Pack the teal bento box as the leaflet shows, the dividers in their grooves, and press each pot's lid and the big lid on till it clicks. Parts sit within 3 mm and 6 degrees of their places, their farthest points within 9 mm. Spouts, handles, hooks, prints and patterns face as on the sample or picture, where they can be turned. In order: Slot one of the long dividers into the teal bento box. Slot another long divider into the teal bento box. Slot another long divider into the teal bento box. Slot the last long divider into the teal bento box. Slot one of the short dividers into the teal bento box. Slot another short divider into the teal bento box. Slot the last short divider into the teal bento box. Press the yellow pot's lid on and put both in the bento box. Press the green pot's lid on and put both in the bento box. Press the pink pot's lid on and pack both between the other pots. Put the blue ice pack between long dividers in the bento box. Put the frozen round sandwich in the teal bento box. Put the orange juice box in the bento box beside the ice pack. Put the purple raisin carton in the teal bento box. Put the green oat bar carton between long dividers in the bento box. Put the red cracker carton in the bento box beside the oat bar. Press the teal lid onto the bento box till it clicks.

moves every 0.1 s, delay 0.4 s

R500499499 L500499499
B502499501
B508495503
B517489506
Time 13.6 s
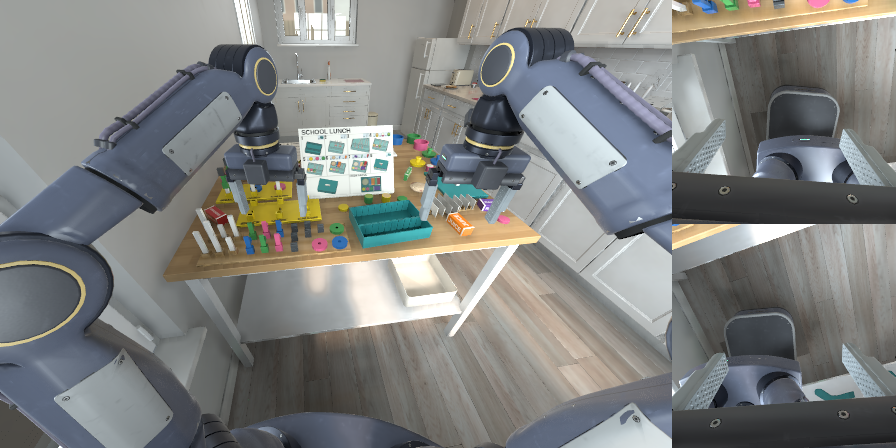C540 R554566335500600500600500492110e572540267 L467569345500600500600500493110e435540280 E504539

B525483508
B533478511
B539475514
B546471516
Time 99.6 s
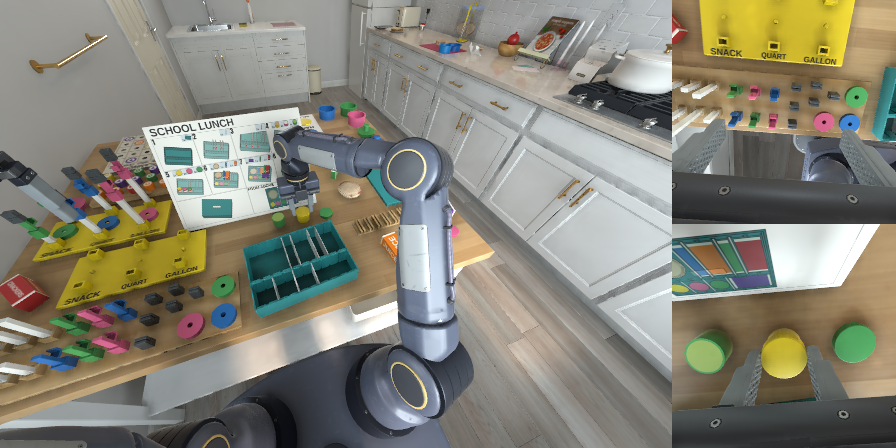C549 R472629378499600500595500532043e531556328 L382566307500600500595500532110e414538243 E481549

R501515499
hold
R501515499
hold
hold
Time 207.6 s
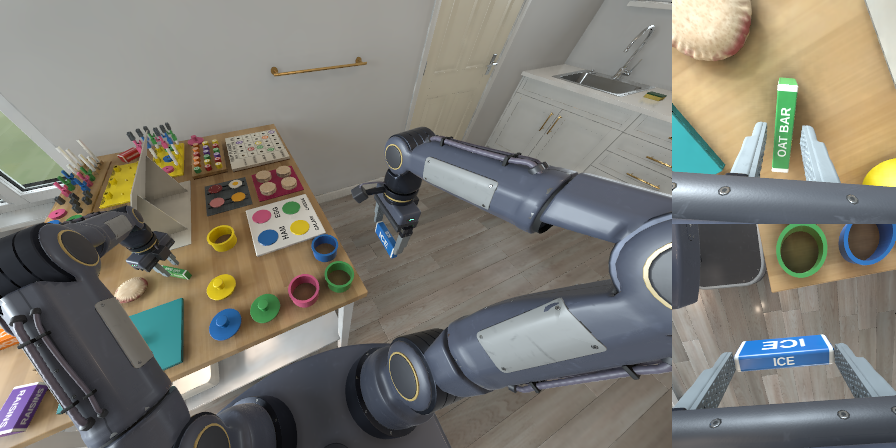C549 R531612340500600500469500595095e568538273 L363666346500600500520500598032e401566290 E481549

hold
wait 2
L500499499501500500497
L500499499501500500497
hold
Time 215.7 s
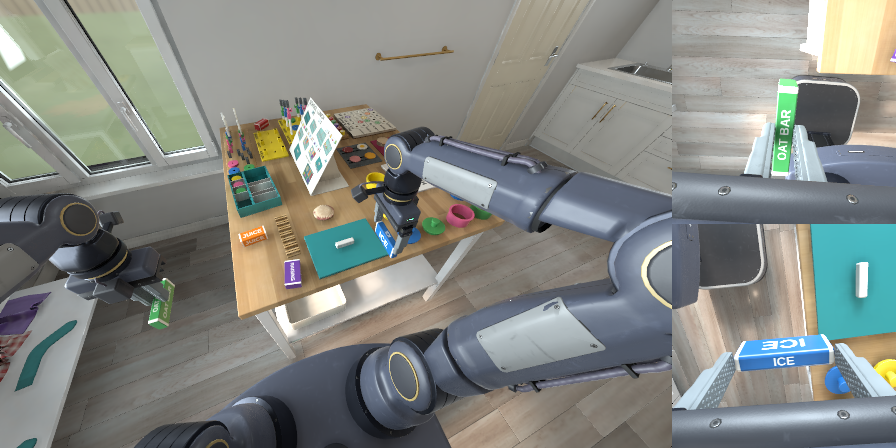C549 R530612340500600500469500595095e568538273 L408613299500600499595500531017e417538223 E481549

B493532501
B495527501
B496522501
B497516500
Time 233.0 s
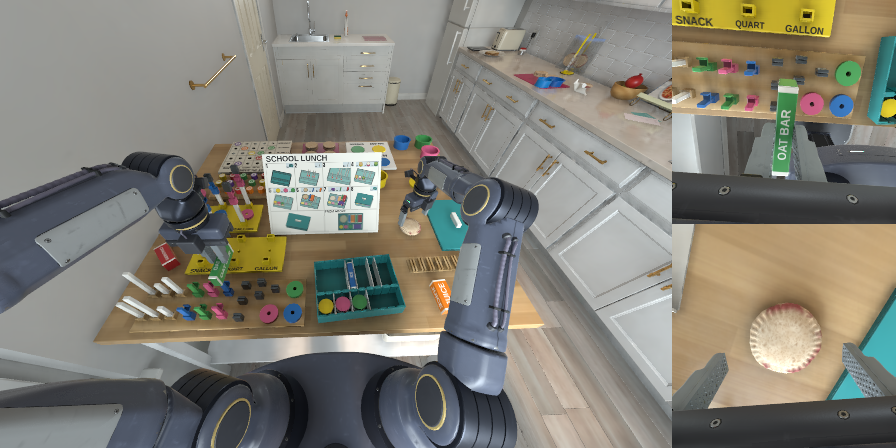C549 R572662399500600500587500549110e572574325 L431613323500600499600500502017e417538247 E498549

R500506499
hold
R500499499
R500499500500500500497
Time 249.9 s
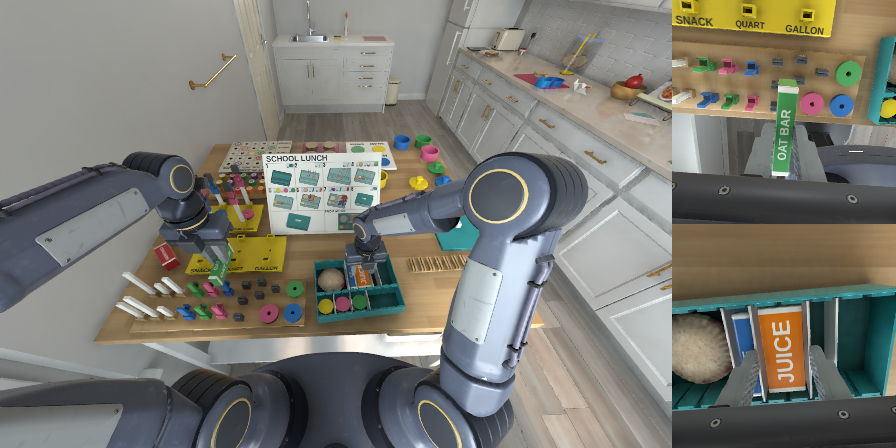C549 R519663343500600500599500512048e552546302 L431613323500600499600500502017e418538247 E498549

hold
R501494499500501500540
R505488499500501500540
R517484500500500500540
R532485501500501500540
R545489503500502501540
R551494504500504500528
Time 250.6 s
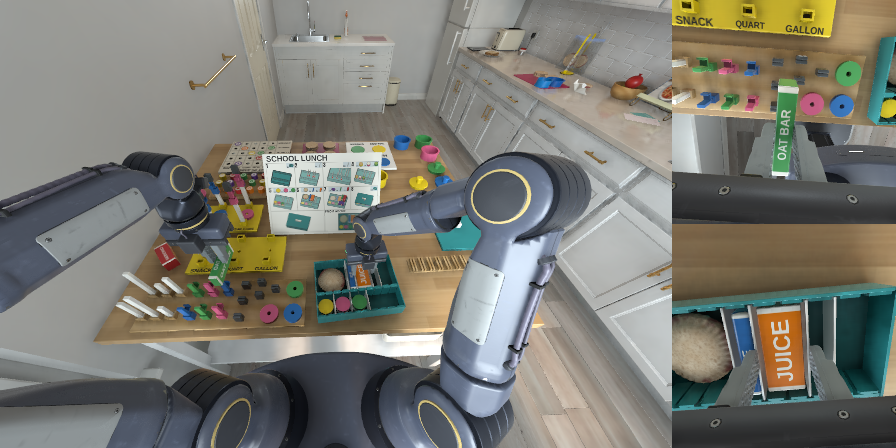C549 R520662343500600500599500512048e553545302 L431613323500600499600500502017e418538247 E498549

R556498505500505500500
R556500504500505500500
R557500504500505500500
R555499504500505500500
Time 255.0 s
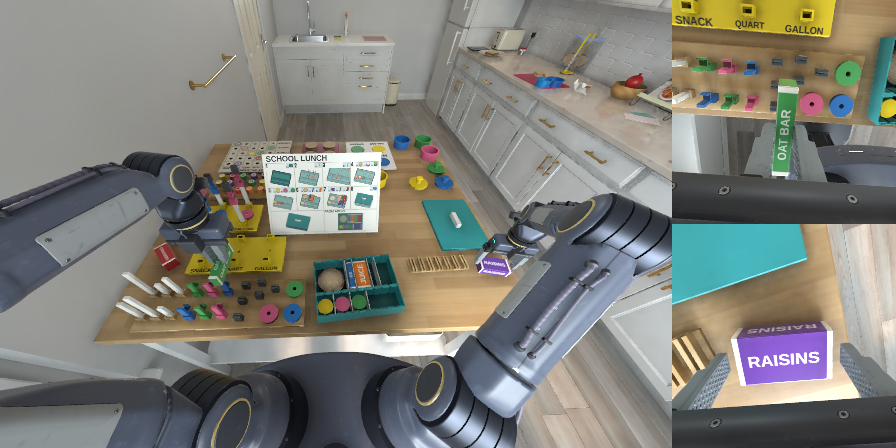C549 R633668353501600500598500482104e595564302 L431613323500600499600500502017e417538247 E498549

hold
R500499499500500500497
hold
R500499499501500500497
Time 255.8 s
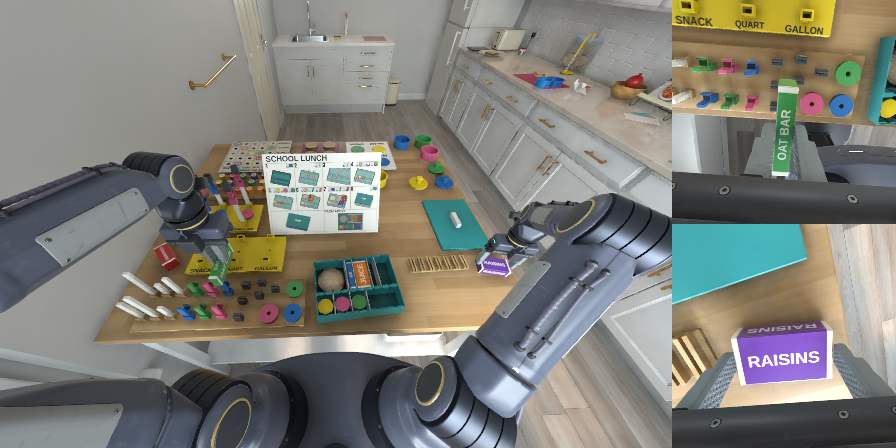C549 R633668353500600500598500482092e595564302 L431613323500600499600500502017e417538247 E498549

hold
R500499499500500500497
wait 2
R499493499
R499485499
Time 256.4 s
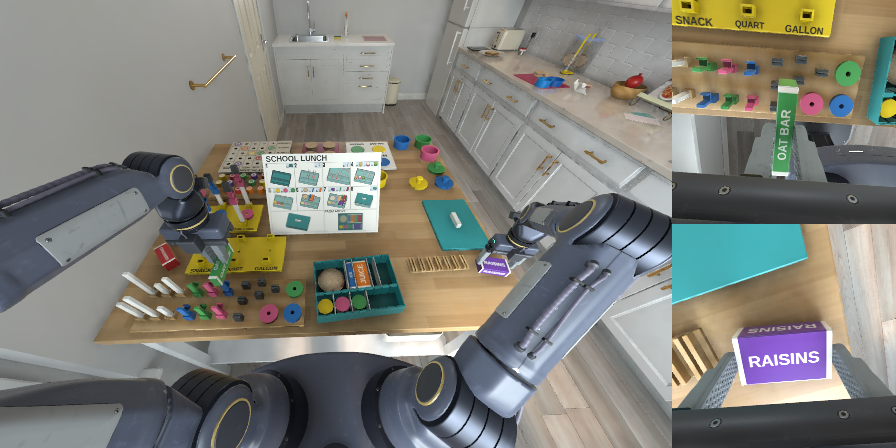C549 R633668353500600500598500482091e595564302 L431613323500600499600500502017e417538247 E498549

R499472499
R497463498
R486462495
R473470491500499500500
R459480487500497500500
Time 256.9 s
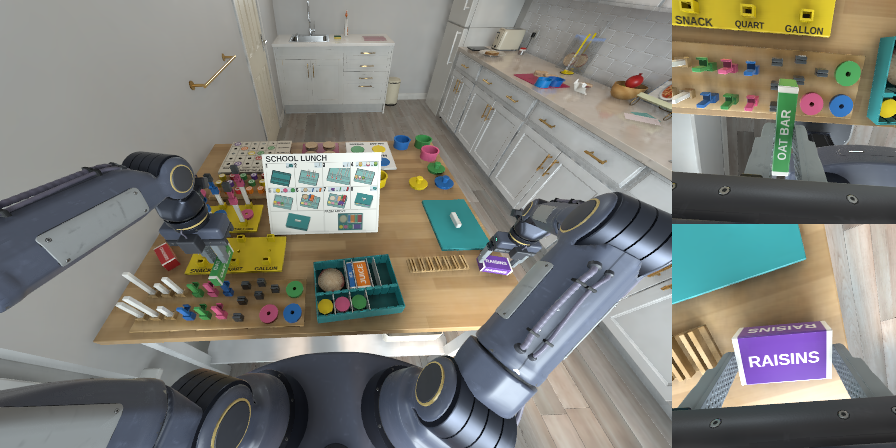C549 R633666353500600500598500482090e595562301 L431613323500600499600500502017e417538247 E498549

R450490484500495500500
R445496482500495501500
R445498481500495501500
R446499482500495500500
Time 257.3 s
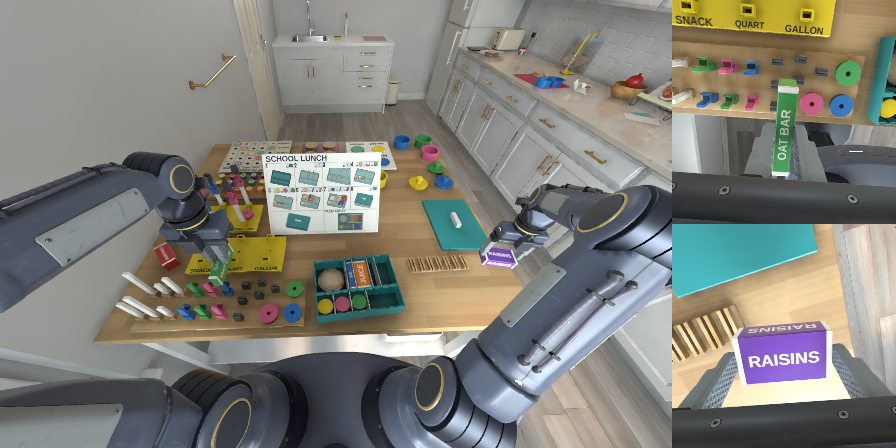C549 R628652351500600500598500483090e590554294 L431613323500600499600500502017e417538247 E498549

R445499482500494500500
R445499482500494500500
R445499481500495500500
R445499482499495501500
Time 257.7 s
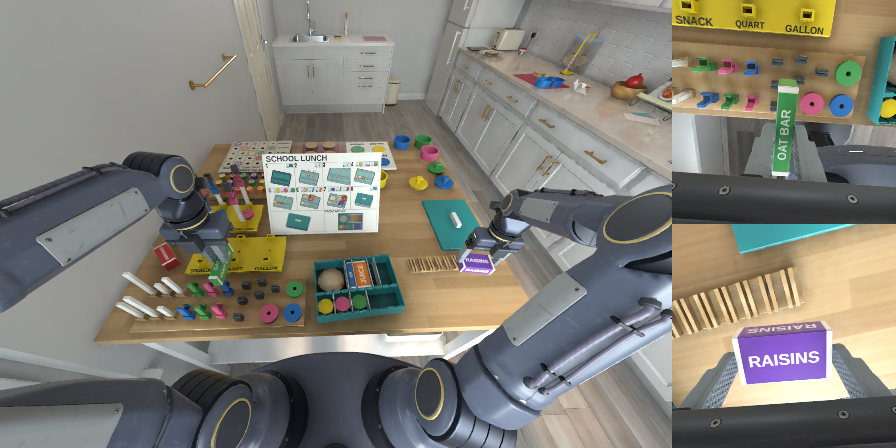C549 R603649344500600501600500491090e583545284 L431613323500600499600500502017e417538248 E498549

R445499482499494501500
R446499482500494500500
R446499481500495500500
R446499481500495501500
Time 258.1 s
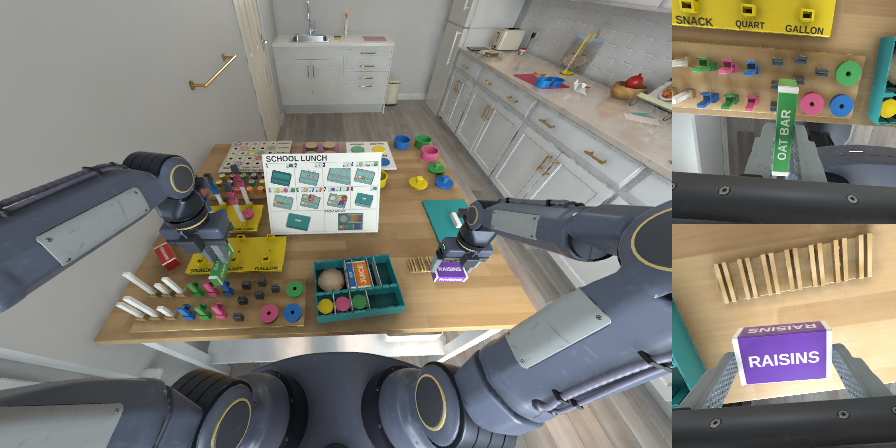C549 R579649336501600501600499498090e578540277 L431613323500600499600500502017e417538248 E498549

R446501482500495501500
R451504484500496501500
R458506486
R472508490500499500500
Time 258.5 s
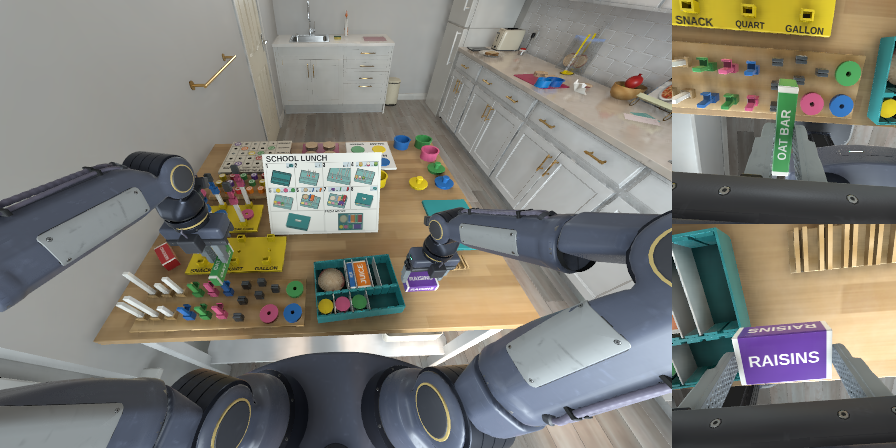C549 R556649329501600501600499507090e575539273 L431613323500600499600500502017e417538248 E498549

R484509494
R494506497
hold
R501499499500500501500
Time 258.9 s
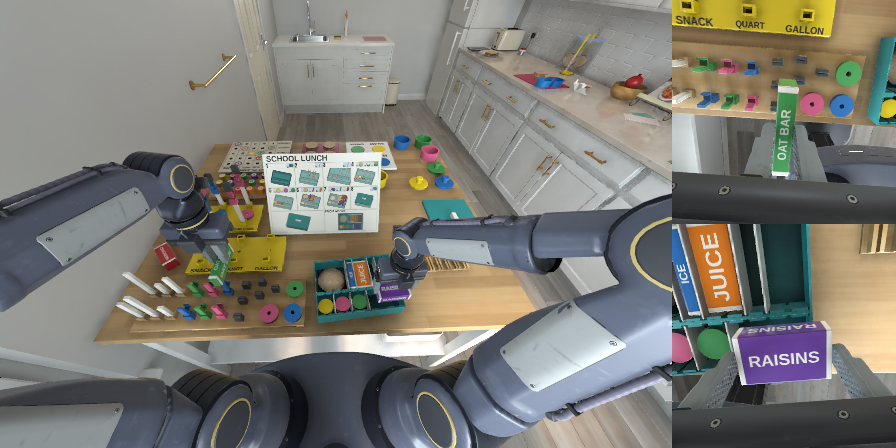C549 R539651323500600501599500511090e571538277 L431613323500600499600500502017e417538248 E498549

hold
hold
hold
hold
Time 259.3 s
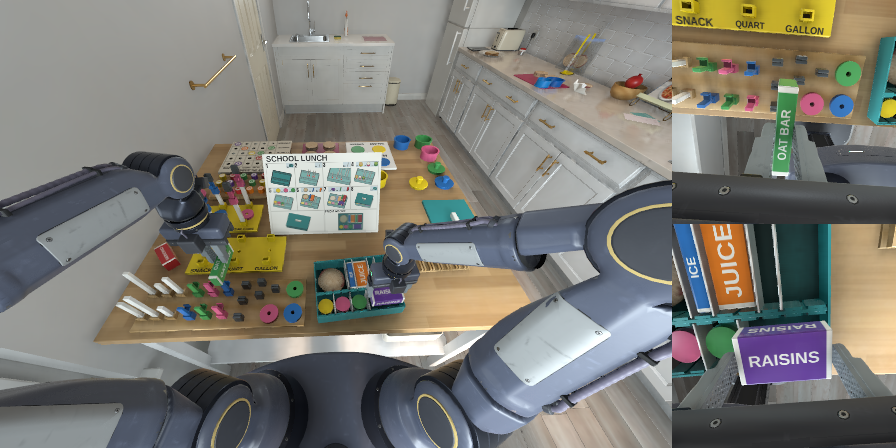C549 R534654322500600501599499512090e569538280 L431613323500600499600500502017e417538248 E498549

hold
R501500500
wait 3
R500504498
R500509498
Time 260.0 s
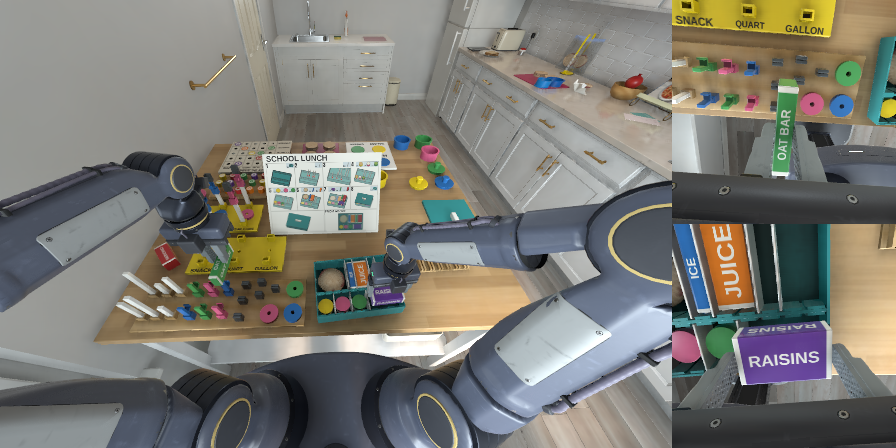C549 R535654322500600501599500512090e569538280 L431613323500600499600500502017e417538248 E498549

R500515499
R500517499
R500515499
R501509499500500500507
R501505499
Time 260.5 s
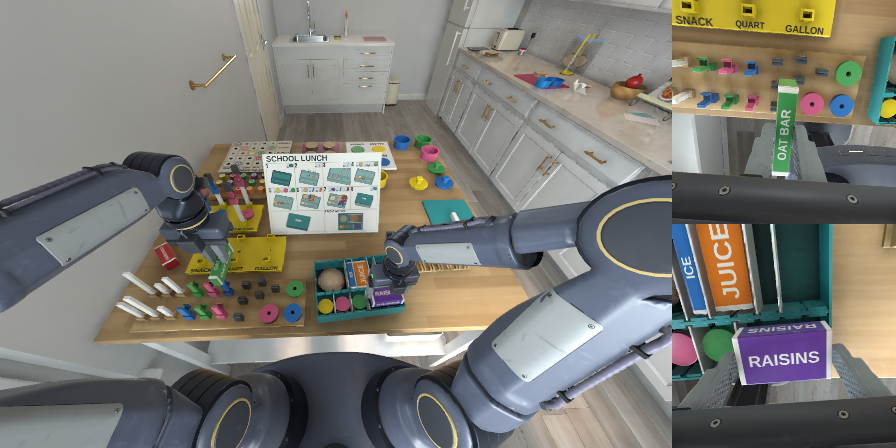C549 R535656322500600501599500512090e568539282 L431613323500600499600500502017e417538248 E498549

R500501499
hold
hold
hold
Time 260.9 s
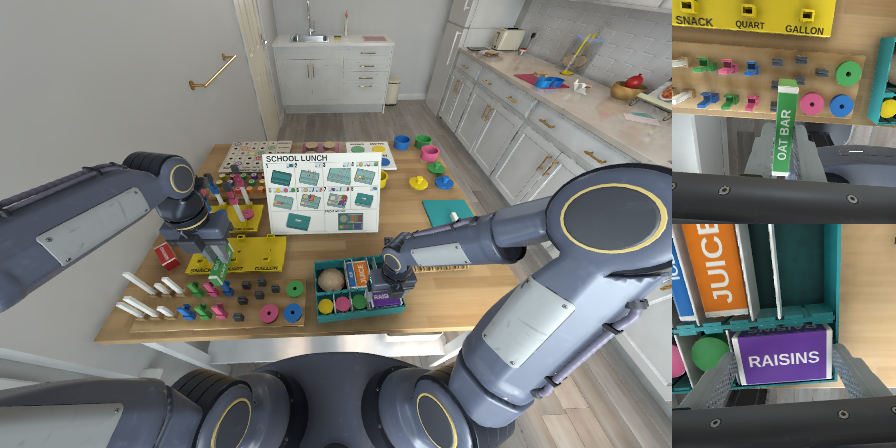C549 R535662322500600500599500512090e566540287 L431613323500600499600500502017e417538248 E498549

R501493499 L506501500
R504487499 L514503502
R516480500 L526507504
R530477500500501500500 L537510507
R542477500500502500500 L546513509500499500500
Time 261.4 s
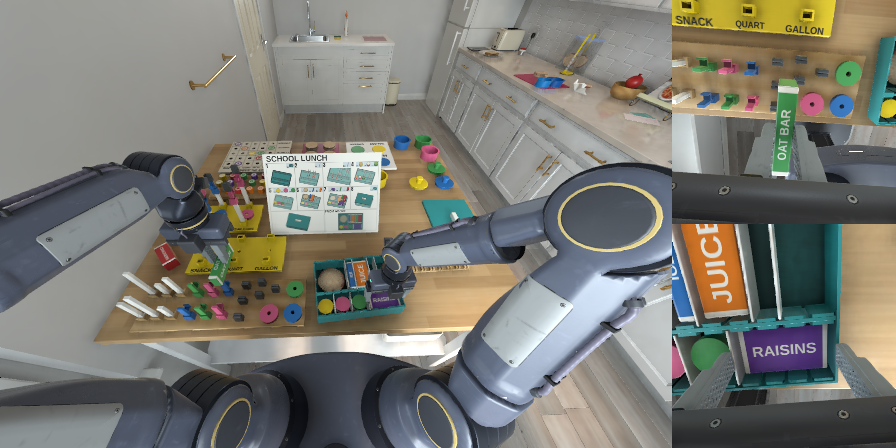C549 R535662322500600500599500512097e566540288 L431613323500600499600500502017e417538248 E498549

R549479500500503500500 L552515510500498500500
R552480501500503500500 L554515510
R553481501500503499500 L554515510501498500500
R552482501499503499500 L552515510501498499500
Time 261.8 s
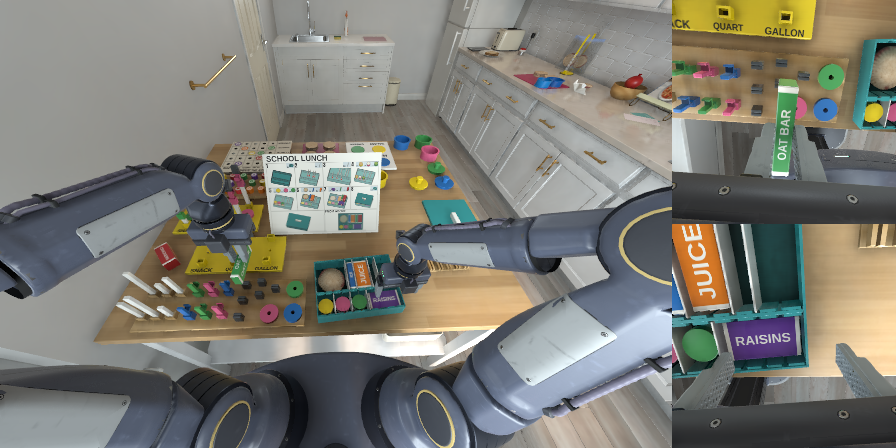C549 R543654322500600501599500511097e571538278 L444617326500600499600500502017e419537253 E498549

R551481500500503499500 L552515511501498499500
R548483500500503500500 L552515511
R543485500 L554515511500498500500
R529490500500501499500 L552515510
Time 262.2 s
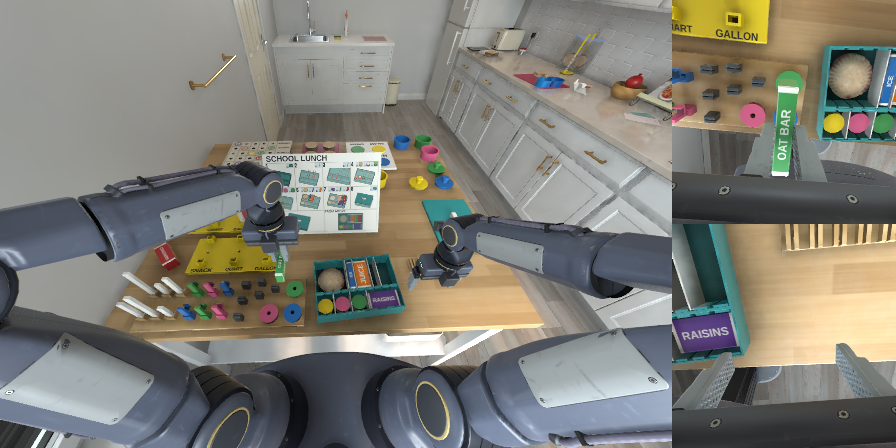C549 R565645323500600500600500507097e576538264 L466624330499600500600501505017e425537268 E498549

R517493500 L552515510501498499500
R508496499 L552515510
L552515511501498499500
R499499499500500500500 L551518511
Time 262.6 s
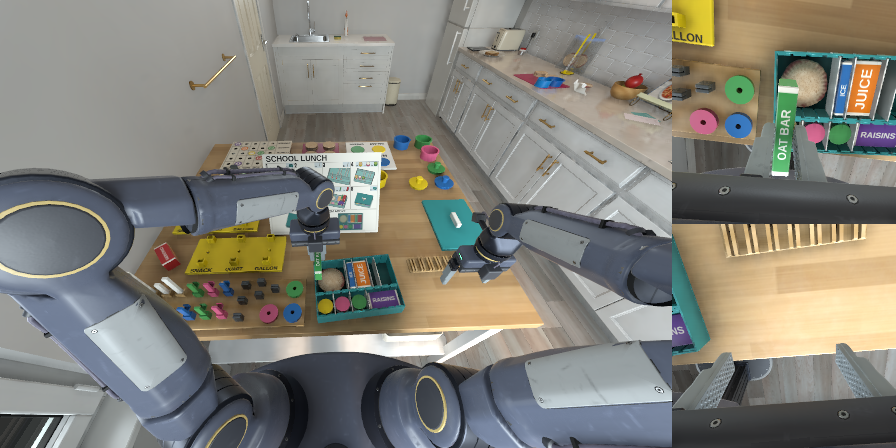C549 R585639323499600500600501503097e577538258 L489631336499600499600501508017e437538284 E498549

L548521510500499500500
L540525508500499500500
L531528507
R499499499 L517524504
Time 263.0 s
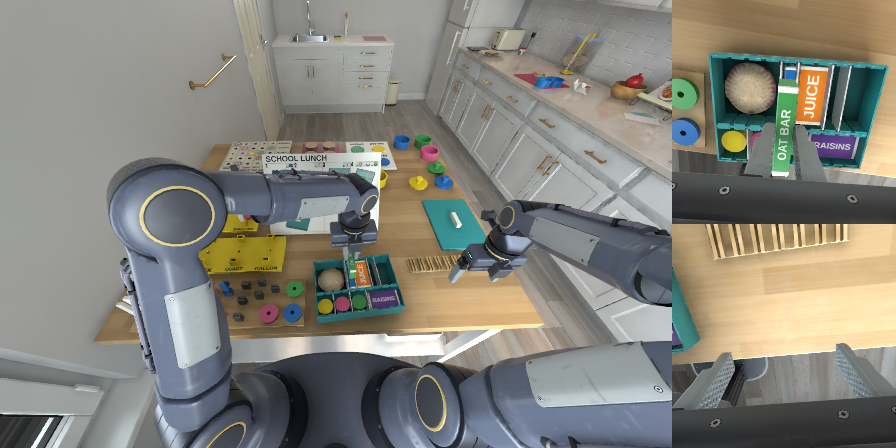C549 R588638323500600500600500503097e577537257 L509637340500600500599500510017e454544296 E498549

L507517501
L501508499
hold
hold
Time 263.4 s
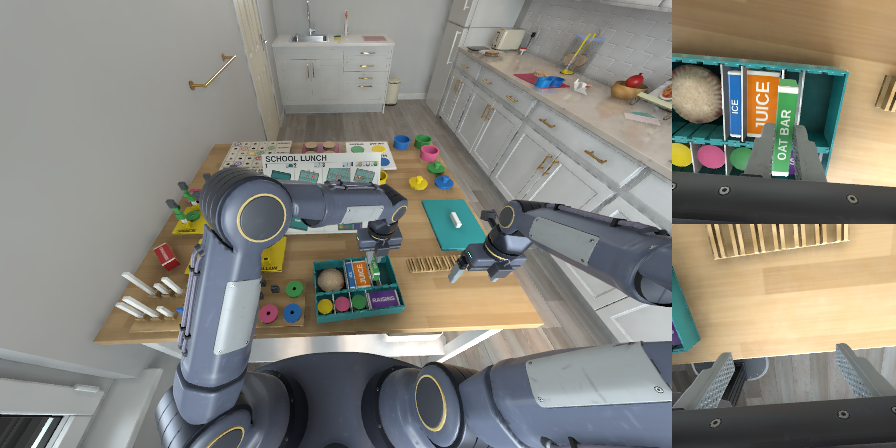C549 R588638323500600500600500503097e576537257 L526647344499600500599501512017e469553304 E498549

hold
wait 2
R498499499 L497499499
hold
hold
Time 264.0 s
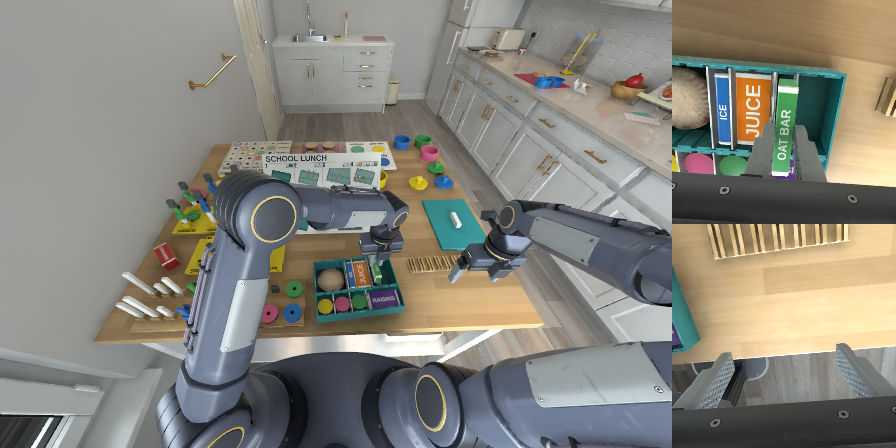C549 R588637323500600500600500503097e577537257 L528652344500600500599500512017e472555305 E498549

hold
L499503499
L500508499500499499500
L499513499
L499516499
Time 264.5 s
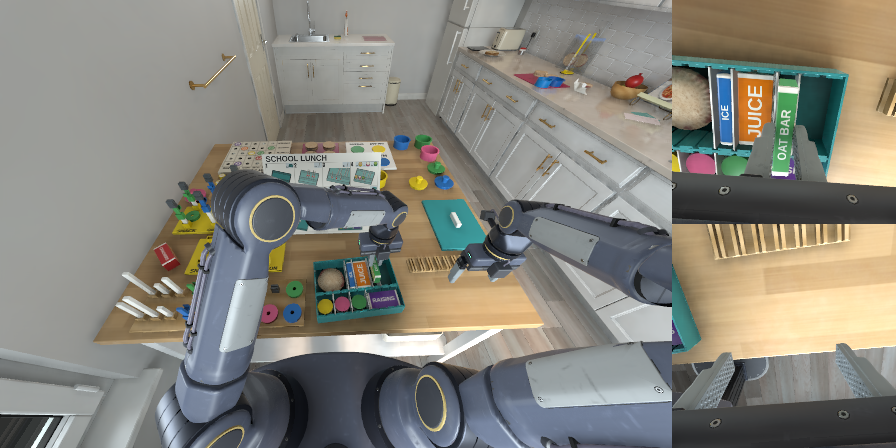C549 R588637323500600500600500503097e577537257 L528652344500600500599500512017e472555305 E498549

L499517499
L499516499501500500500
L499512499
L499508498500500500507
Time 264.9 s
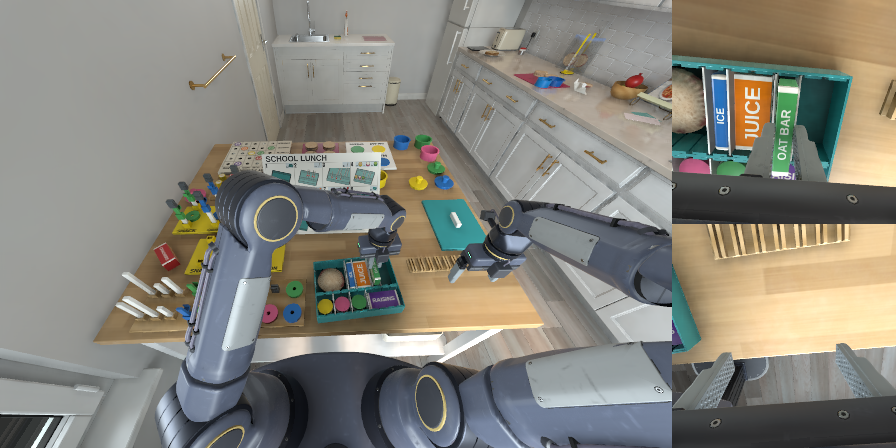C549 R588637323500600500600500503097e577537257 L528656344500600500599500513017e472556306 E498549

hold
hold
hold
hold
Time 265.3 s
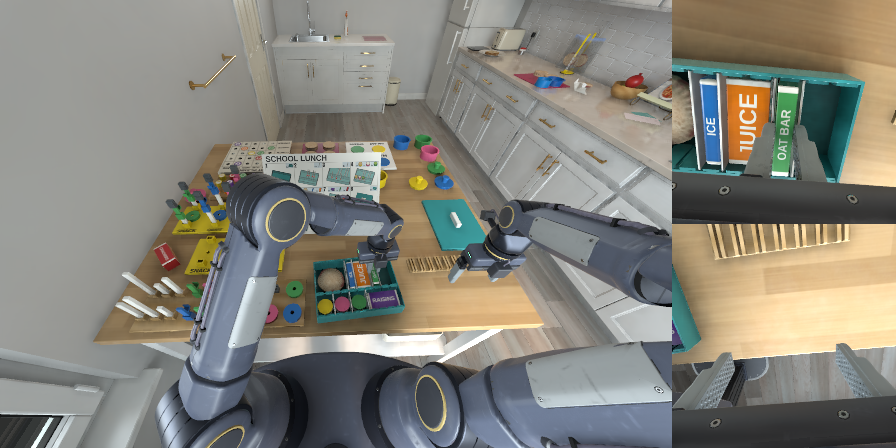C549 R588637323500600500600500503097e577537257 L528663344500600500599500513017e474558308 E498549

R499499499
hold
hold
L499494500500500500540
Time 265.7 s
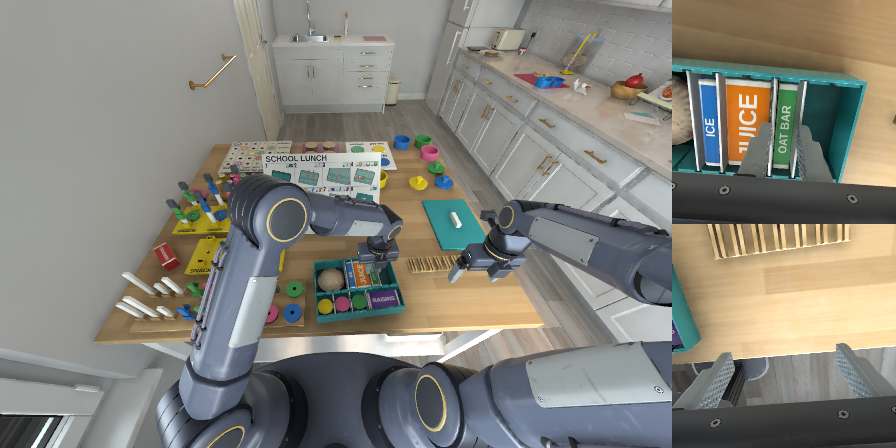C549 R588637323500600500600500503097e577537257 L528663344500600500599500513023e475558308 E498549

L495488500500499500540
L483484501501498500540
L468485502501497500540
L456489504500493500540
L448494505500489500540
L446497505500485500540
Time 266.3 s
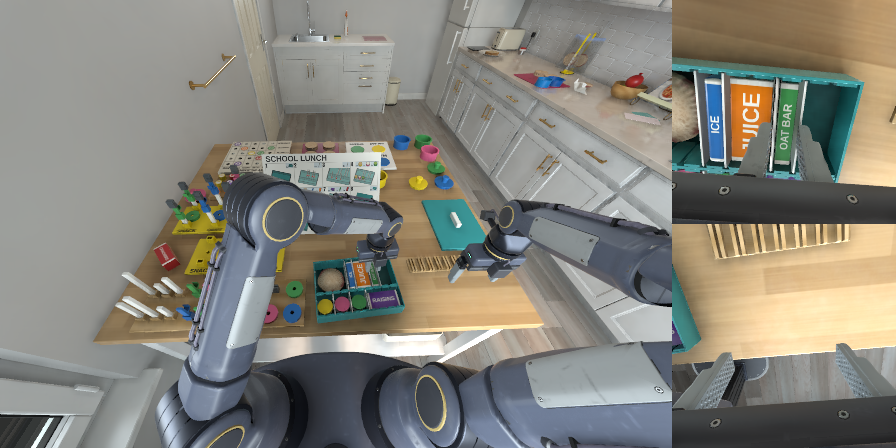C549 R588637323500600500600500503097e576537257 L527660344500600500599500514024e474558308 E498549

L449499504500482500540
L451499504500481500528
L453499504500481500500
L454499504500481500500
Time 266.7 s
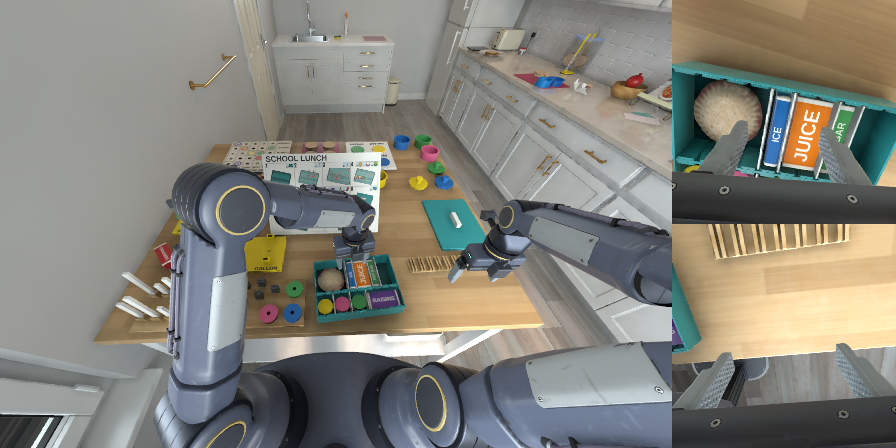C549 R588637323500600500600500503097e577537257 L508656346500600501597500525075e462551305 E498549

L453500504500481500500
L454500504500481500500
L454499504500481500500
L454499504500482501500
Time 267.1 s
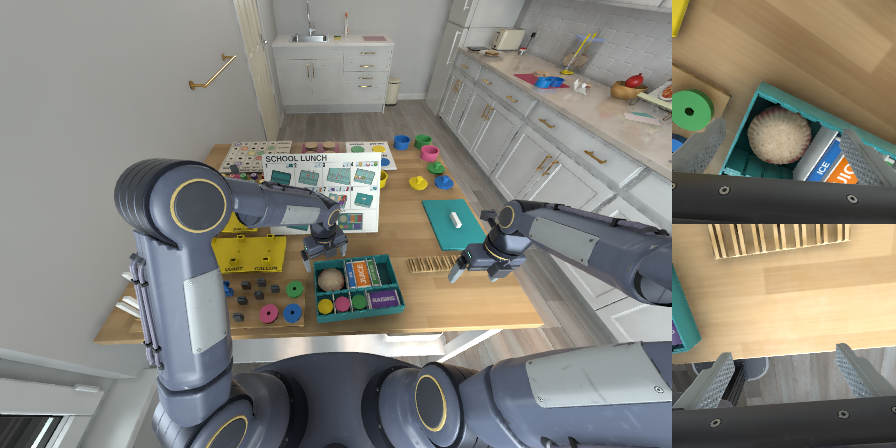C549 R588637323500600500600500503097e577537257 L488656348500600501586499551110e452547301 E498549

L454499504500482501500
L453500504500481500500
L454500504500481500500
L454500504500481500500
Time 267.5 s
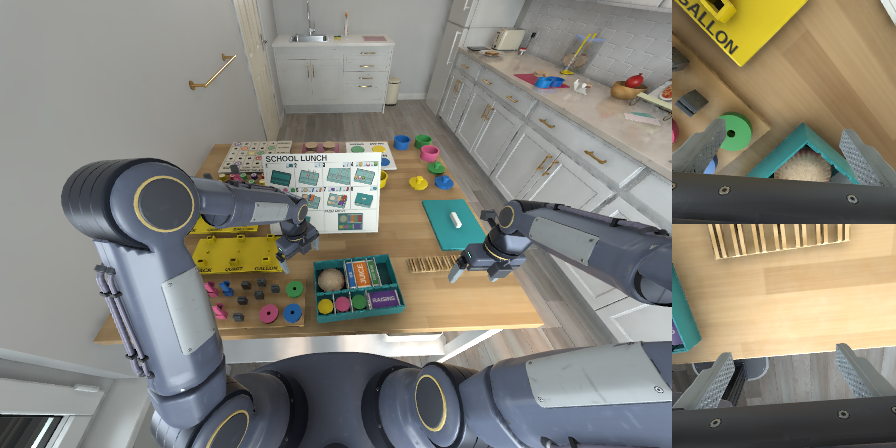C549 R588637323500600500600500503097e577537257 L468656350501600501568499573110e443545298 E498549

L454499504500481500500e483502498
L453499504500481500500e483503499
L453499504500481500500
L455499504500481501500
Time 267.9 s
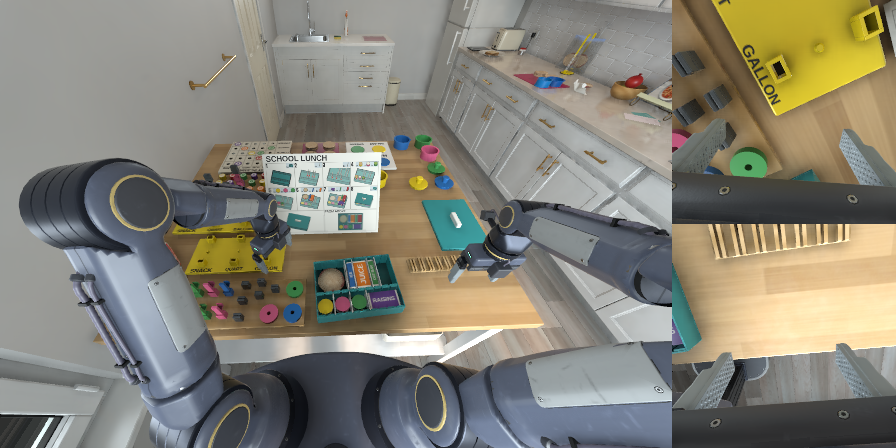C549 R588637323500600500600500503097e577537257 L449656352500600501546500589110e437544296 E498549

L454499504500481501500
L455500504500481500500
L454500504500481500500
L454500504500481500500
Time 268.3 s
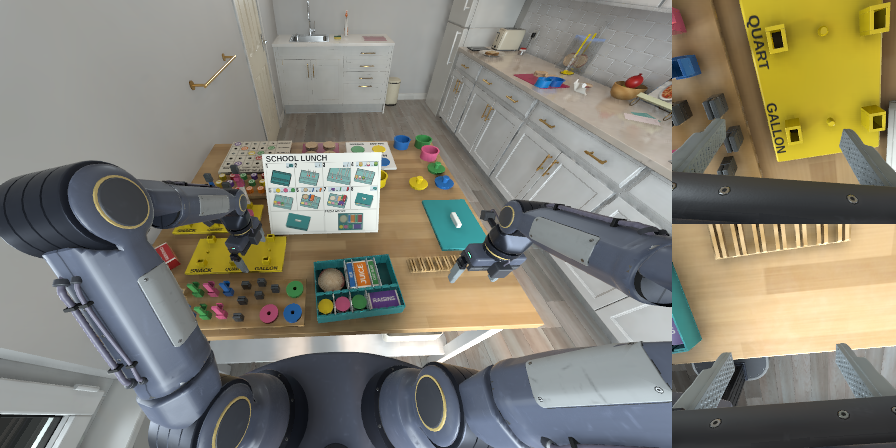C549 R588637323500600500600500503097e577537257 L429656355500600500519500598110e430545295 E498549

L454499504500481500500
L454499504500482501500
L454499504500482501500
L455500504501482500500
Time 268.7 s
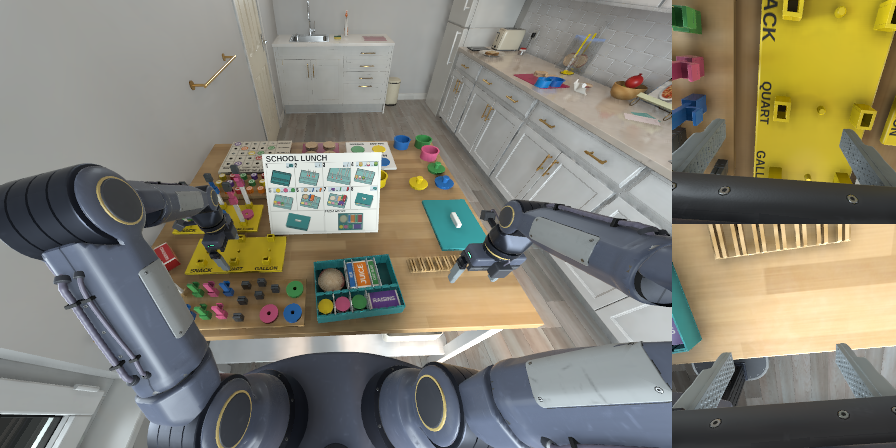C549 R588637323500600500600500503097e577537257 L410656357500600500491500600110e425548297 E498549

L454500504501481500500
L454500503500481500500
L452499504500481501500
L450500505500484501500
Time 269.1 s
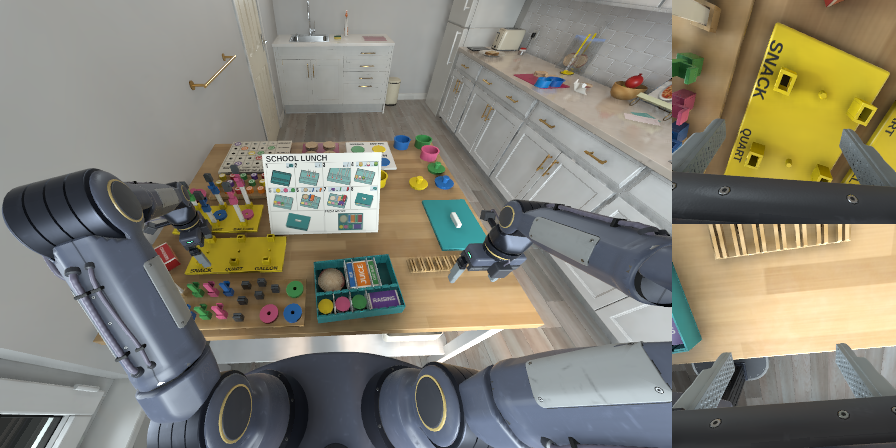C549 R588637323500600500600500503097e577537257 L390656359500600500464500593110e420552301 E498549

L448500505500486500500
L450502504501490500500
L458503504501495500500
L471504502500498501500
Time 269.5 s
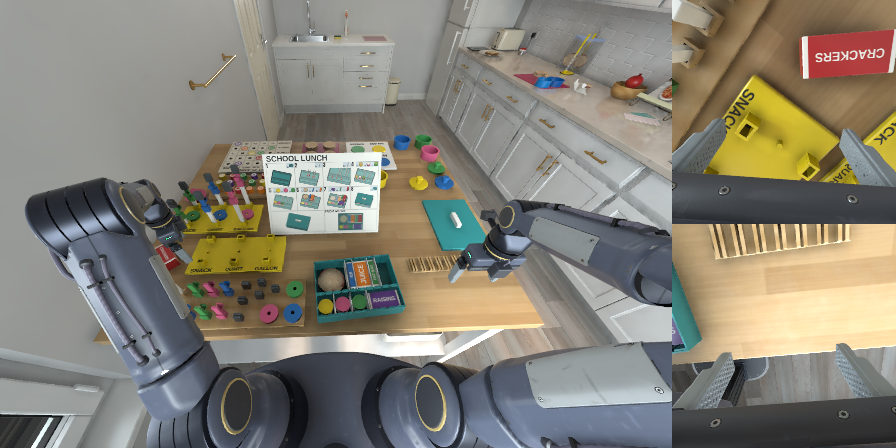C549 R588637323500600500600500503097e577537257 L370656361500600500440500580110e414559306 E498549

L483505501
L493503500
hold
L501499499501500500500
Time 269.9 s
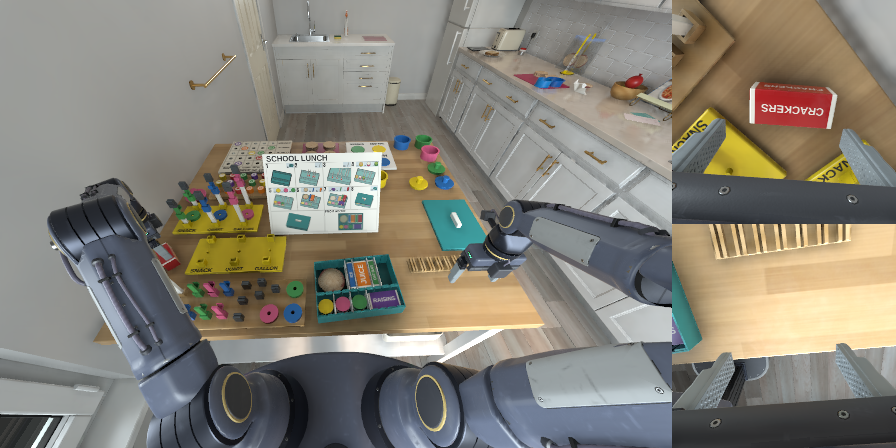C549 R588637323500600500600500503097e577537257 L353657363500600500431500572110e404571310 E498549

hold
hold
hold
hold
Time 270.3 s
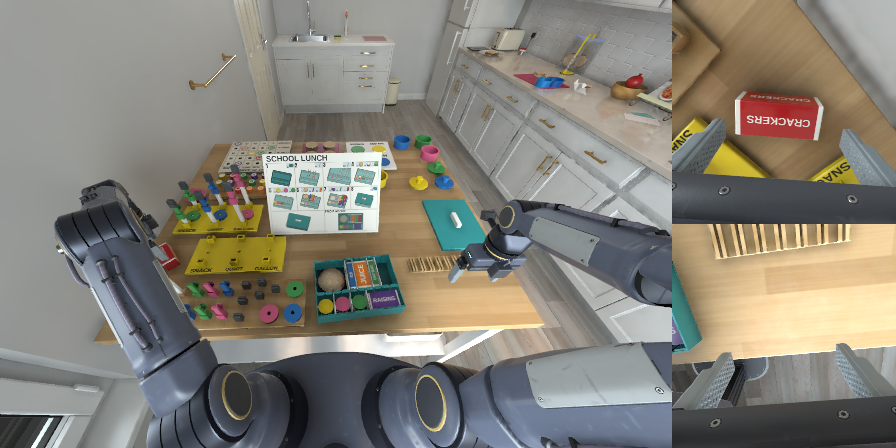C549 R588637323500600500600500503097e577537257 L348659363499600500430500572110e402576311 E498549

L501499500
L502499500
hold
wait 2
L501502498
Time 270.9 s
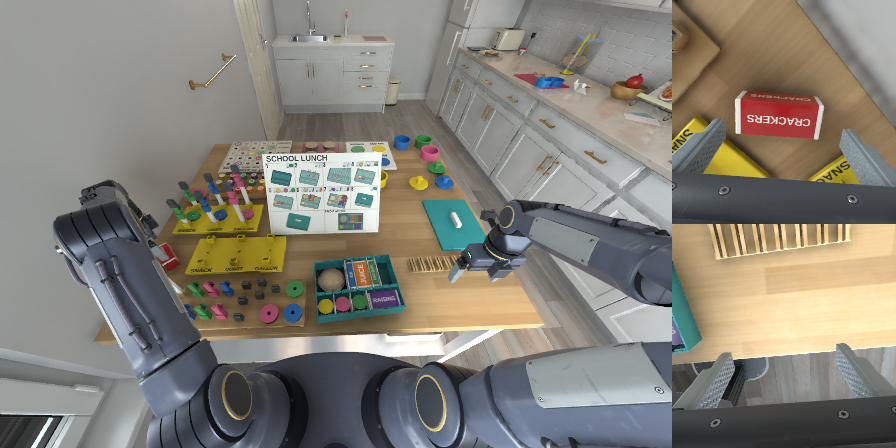C549 R588637323500600500600500503097e577537257 L348659363500600500430500572110e402575311 E498549

L501507497
L501513496
L502516496
L501514497
L501508498
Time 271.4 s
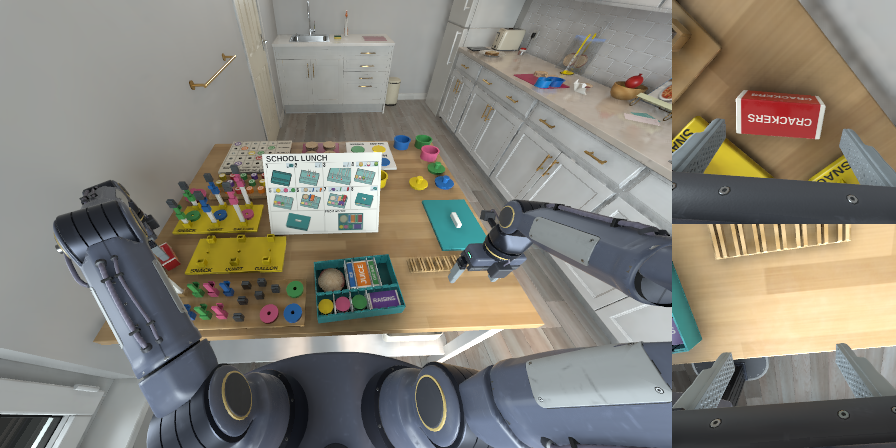C549 R588637323500600500600500503097e577537257 L348660363500600500430500572110e402575311 E498549

L501504498
L501501499
hold
L501499499500499500497
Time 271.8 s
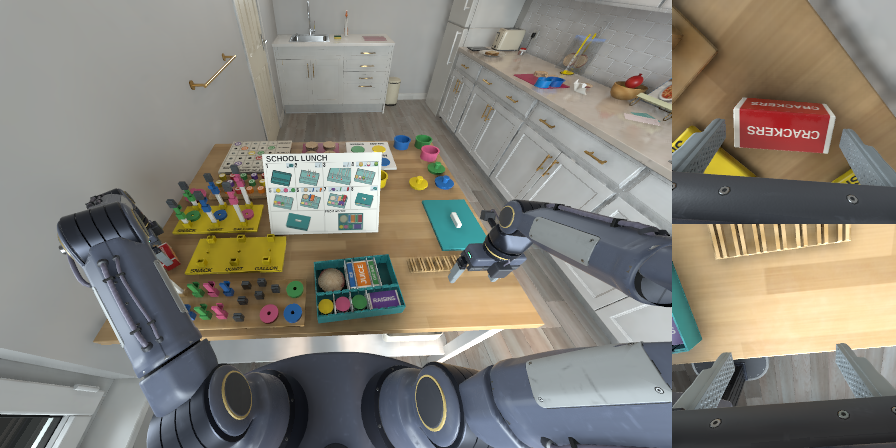C549 R588637323500600500600500503097e577537257 L349666362500600500430500572110e401577312 E498549

L501499499
L500499499500500500500
hold
L500499499500500500497
hold
